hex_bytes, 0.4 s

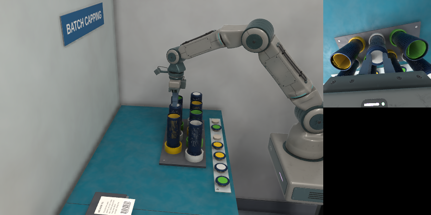R 66 553 1215, 0 100 0, 20 0 98, 26. Base. Camera 756, 0 43 90, 100 0 0

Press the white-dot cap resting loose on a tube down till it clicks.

7637B06CE800800800C37800800800
